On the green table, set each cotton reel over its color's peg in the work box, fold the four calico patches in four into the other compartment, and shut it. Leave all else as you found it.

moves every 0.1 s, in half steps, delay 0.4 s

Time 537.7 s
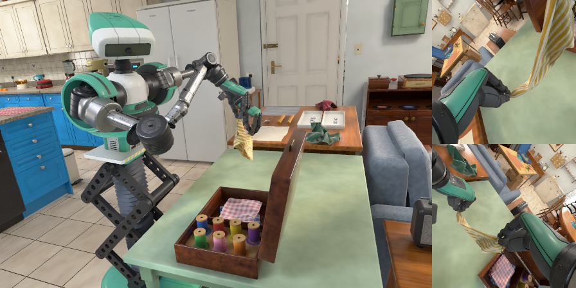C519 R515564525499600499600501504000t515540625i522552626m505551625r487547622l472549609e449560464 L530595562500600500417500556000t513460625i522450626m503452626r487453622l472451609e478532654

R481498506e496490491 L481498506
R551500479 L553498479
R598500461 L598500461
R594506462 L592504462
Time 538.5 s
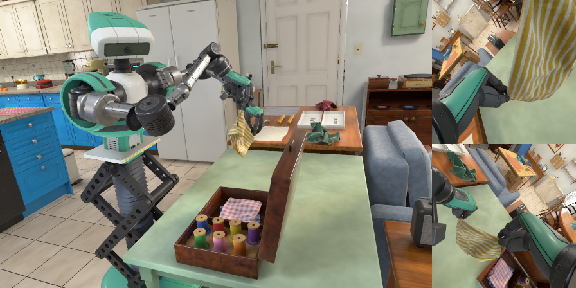C519 R522558526499600500600501504000t515540625i522552626m505551625r487547622l472549609e451546463 L535595559499600500418500557000t513460625i522450626m503452626r487453622l472451609e480531652

R481498506 L481500508e488504511
R552502477 L553502479
R562504473 L560502473
hold
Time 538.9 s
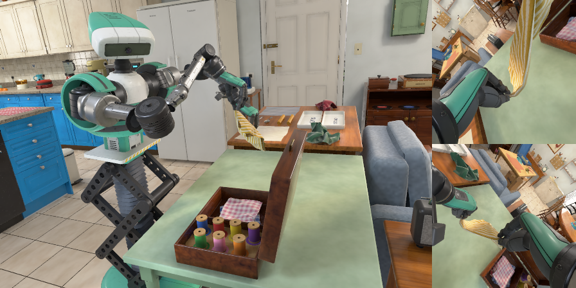C519 R511558531500600500600500505000t515540625i522552626m505551625r487547622l472549609e451547462 L524595563500600499418500557000t513460625i522450626m503452626r487453622l472451609e477532656

L500498500
hold
hold
hold
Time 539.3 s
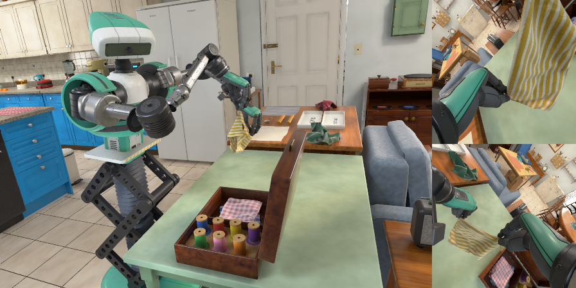C519 R517559528498600500600502505000t515540625i522552626m505551625r487547622l472548609e451547462 L530595561499600500418499557000t513460625i522450626m503452626r487453622l472451609e478531654

hold
hold
hold
hold
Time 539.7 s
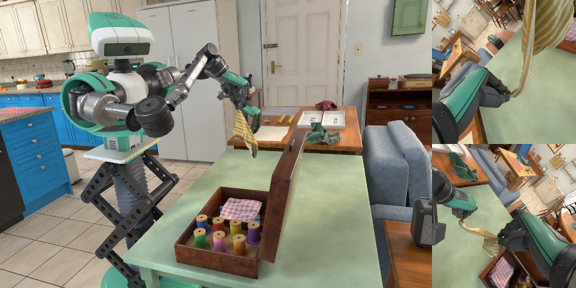C519 R516558528499600500600501505000t515540625i522552626m505551625r487547622l472548609e451547462 L529595561500600500418500557000t513460625i522450626m503452626r487453622l472451609e478531654

hold
hold
hold
hold
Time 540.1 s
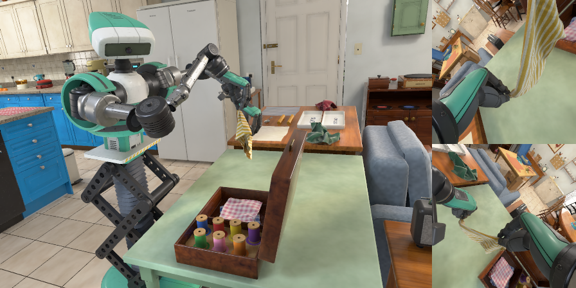C519 R516558528499600500600501505000t515540625i522552626m505551625r487547622l472548609e451547462 L530595561500600500418500557000t513460625i522450626m503452626r487453622l472451609e478531654

hold
R505510493 L508500498
R511522483500502500500 L516500497500498500500
R517536474500504500500 L525502493500496500500
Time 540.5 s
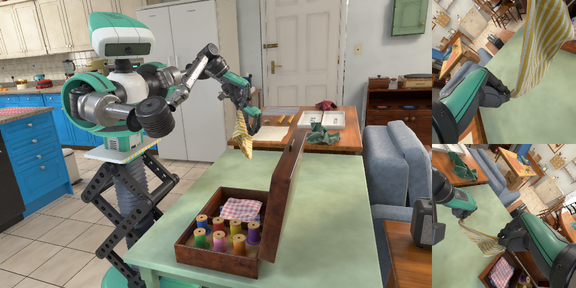C519 R517558528499600500600501505000t515540625i522552626m505551625r487547622l472548609e451547462 L530595561500600500418500557000t513460625i522450626m503452626r487453622l472451609e478531654

R520544467500504500500 L532502489500496500500
R519548465500504500500 L536502488500496500500
R521548465500504500500 L535502491500496498500
R521548465500506500500e484516483 L535502491500496498500
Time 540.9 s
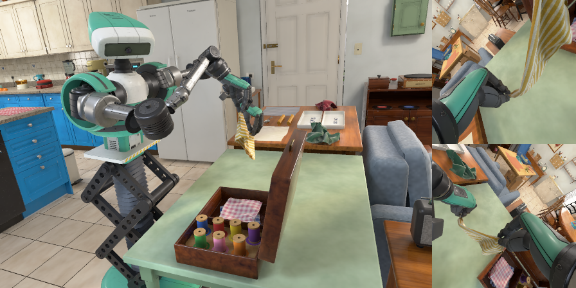C519 R518561526499600500600501504000t515540625i522552626m505551625r487547622l472548609e450548462 L532595561500600500418500557000t513460625i522450626m503452626r487453622l472451609e479531653

R521548465500506498500 L535502491500496498500
R522546467500504498500 L535502491499496496500
R524546468499504496500 L535502491499496496500e514492481
R529546471499504494500 L534502489497496495500
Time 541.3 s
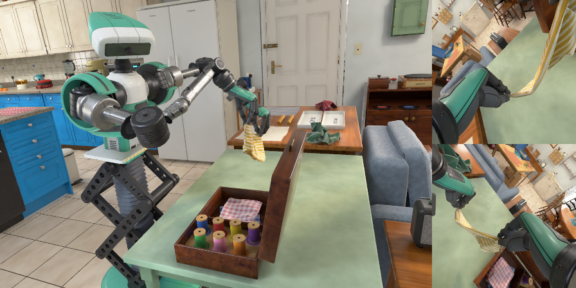C519 R522572519499600500600501501000t515540625i522552626m505551625r487547622l472548609e447553458 L539596559500600500416500554000t513460625i522450626m503452626r487453622l472451609e483530649

R529546473499506494500 L532502489497496495500
R531546473496506493500 L532502489497496495500
R531544475496506493500 L533502491496498493500
R530542477498506492500 L530500489498498492500
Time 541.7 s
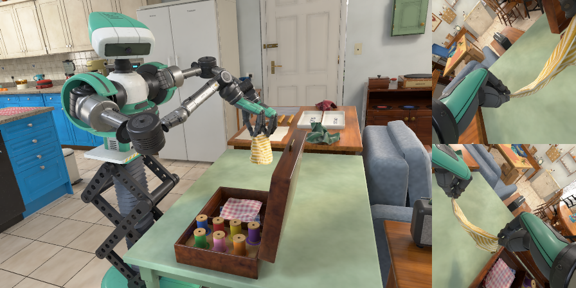C519 R528582512501600499600499497000t515540625i522552626m505551625r487547622l472548609e444557456 L547596556502600499414502552000t513460625i522450626m503452626r487453622l472451609e486529644

R528536480498504492500 L527500490499498494500
R521528483499504494500 L521502493497498495500
R514520489497502497500 L516502497
R507510494
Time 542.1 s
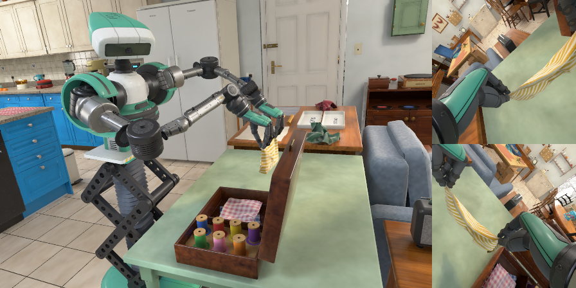C519 R534591506505600498600495493000t515540625i522552626m505551625r487547622l472548609e443561456 L554597554506600497414507550000t513460625i522450626m503452626r487453622l472451609e489529641

R502502500500500498500
hold
hold
hold
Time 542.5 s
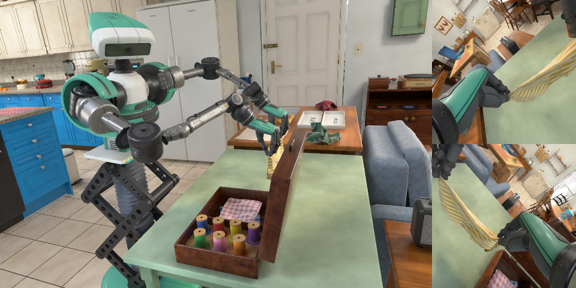C519 R539597503508600496599491491000t515540625i522552626m505551625r487547622l472548609e443563456 L558597553509599496413510549000t513460625i522450626m503452626r487453622l472451609e490530638

hold
hold
hold
hold
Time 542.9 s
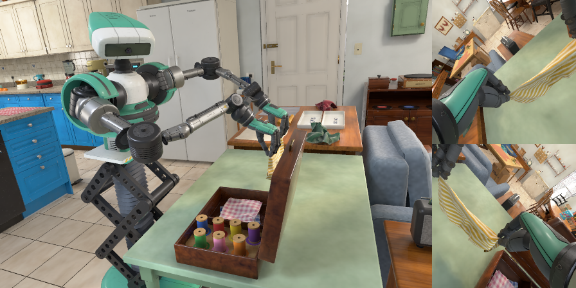C519 R539597503509600496599491491000t515540625i522552626m505551625r487547622l472548609e443564456 L558597553509599496413510549000t513460625i522450626m503452626r487453622l472451609e490530638

hold
R489500504500500502500 L489498504502500502500
R473500510501502506500e494496493 L473498510503500505500
R459500517504502509500e492496490 L458498515504498507500
R449498521504500511500 L449498519504498509500
R445498522504500511500 L445500522504500511500
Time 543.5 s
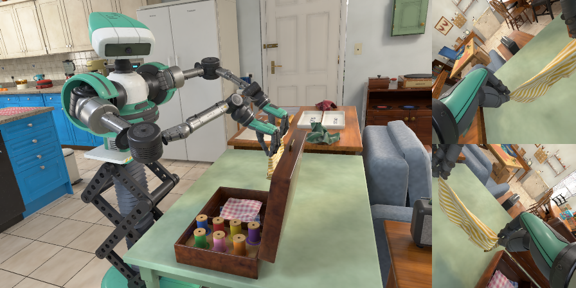C519 R539597503509600496599491491000t515540625i522552626m505551625r487547622l472548609e443564456 L558597553509599496413510549000t513460625i522450626m503452626r487453622l472451609e490530638

R445498522504502511500 L445500522505500513500e483494526
R447500521505502513500 L445500522505500513500
R445500522505500513500 L445500522505498513500
R445498522505500513500 L445498522505498513500
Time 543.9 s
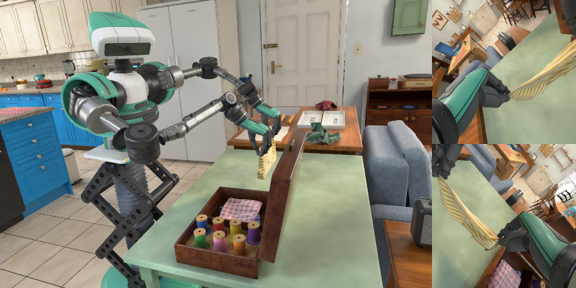C519 R529597507502600499599497490000t515540625i522552626m505551625r487547622l472548609e441563455 L549597556504600499412504548000t513460625i522450626m503452626r487453622l472451609e488529642

R445500522505502513500 L445498522505500513500
R447500521504502511500e493500495 L445500522505500513500
R445500522504500511500 L447500521506500511500
R445500522505500513500 L447500521506500511500
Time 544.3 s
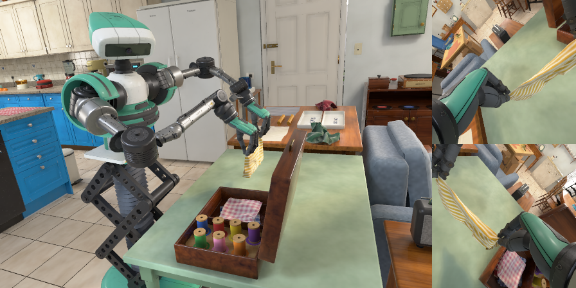C519 R518597512494600502599506489000t515540625i522552626m505551625r487547622l472548609e439565453 L537597561494600502412494547000t513460625i522450626m503452626r487453622l472451609e484529648

R445502522505500513500 L445500522505498513500
R447500521505502513500 L445500522505498513500
R447500521505502513500 L445500522505500513500
R446500524505500513500 L445500522505500513500
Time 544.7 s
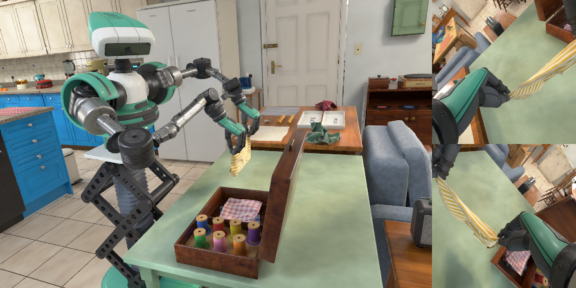C519 R506597516486599505598515489000t515540625i522552626m505551625r487547622l472548609e437566451 L526597566486599505413486547000t513460625i522450626m503452626r487453622l472451609e479530653

R445500522504500511500 L445500522505500513500
R447504521504500511500 L447504521506500511500
R453512518502502510500 L453510518504498509500
R474530512e493510497 L473530510
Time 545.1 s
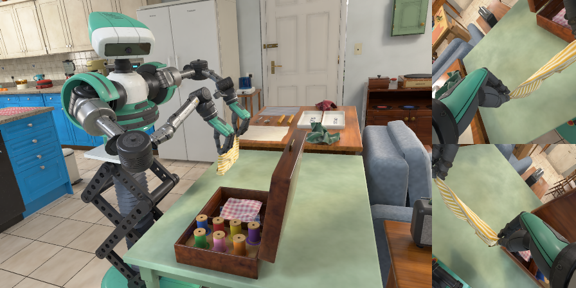C519 R494597521477597509596524489000t515540625i522552626m505551625r487547622l472548609e436568451 L514597571477597508414476545000t514460625i522450626m503452626r487453622l472451609e475532657

R498546502500500500500 L498548502500500500500e506502499
R517554492499500496500 L517554494499500496500
R526552488497500495500 L527550490498500492500
R532548487496500493500 L530548488498500492500
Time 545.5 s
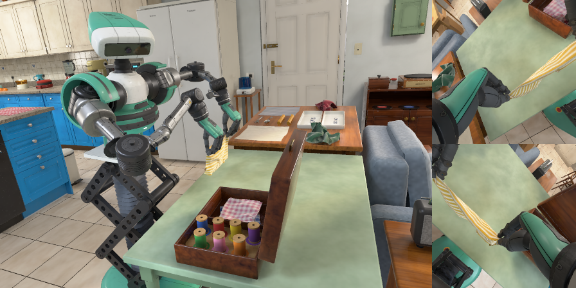C519 R483599525470595511594531489000t515540625i522552626m505551625r487547622l472548609e434571452 L503599575471595511416469544000t514460625i522450626m503452626r487453622l472451609e470535661

R536544486498500492500 L536544486497500495500e526506478
R539540483499500494500 L539540483497500495500e528508476
R541538481499500494500 L543538483499500494500
R543536483499500494500 L543536483499500494500
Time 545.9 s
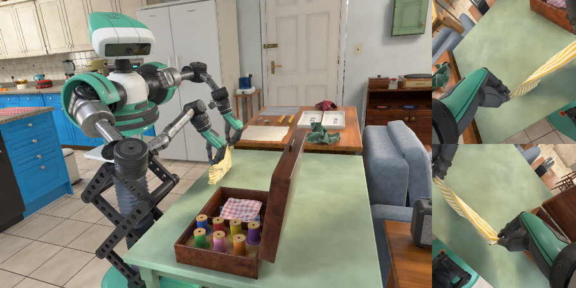C519 R487610524472596510595529488000t515540625i522552626m505551625r487547622l472548609e432573451 L507610573474596510415472544000t514460625i522450626m503452626r487453622l472451609e472535659

R543538483499500494500 L544538485497500495500
R543536483 L543536483497500495500
R545532482497500495500 L545534482499500494500
R547528482 L547528482499500494500
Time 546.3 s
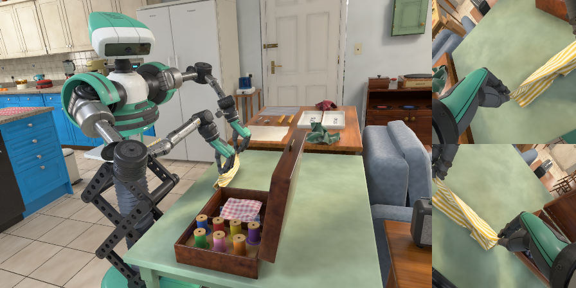C519 R496618520477597509596524488000t515540625i522552626m505551625r487547622l472548609e431575452 L515619570477597509414475545000t514460625i522450626m503452626r487453622l472451609e479536654

R549524479499500496500 L549524481
R551520479499500496500 L551520481497500497500e525502464
R551518479499500496500 L551520479497500497500
R547516482499500496500 L549516481
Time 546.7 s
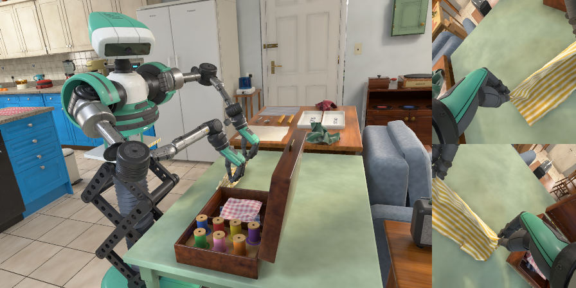C519 R505626517479598507597521488000t515540625i522552626m505551625r487547622l472548609e432576454 L525626566480598508413478545000t514460625i522450626m503452626r487453622l472451609e485538647

R541514483499500496500e515492513 L541514483499498496500
R532512487e512492510 L534510487
R523508491 L525506491
R511504496500500498500 L511504496
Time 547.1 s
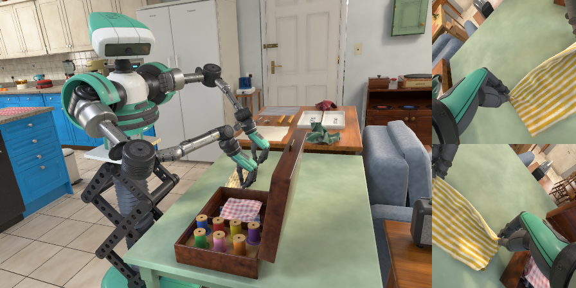C519 R516631512481598507597520488000t515540625i522552626m505551625r487547622l472548609e435577457 L536631562482598507413481546000t514460625i522450626m503452626r487453622l472451609e490539640

R506498499 L504500499500500498500
hold
hold
L498500500
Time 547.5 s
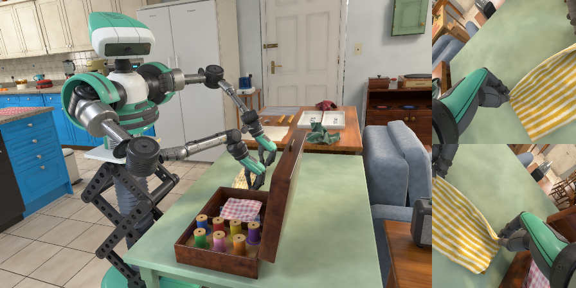C519 R523633510482598507598518488000t515540625i522552626m505551625r487547622l472548609e438575460 L542633559483598506412482545000t514460625i522450626m503452626r487453622l472451609e493540634

hold
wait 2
Rt501512496i498492497m500498499r500502500l500502500 Lt502488496i499506498m501503498r500498500l500498500
Rt501502498i499501499m499505499r500509501l499507501 Lt502498498i500496500m500494499r500492500l499494500
Rt501491499i499513501m499513500r499516501l499517501 Lt502509499i499491499m500489499r498480502l499483501
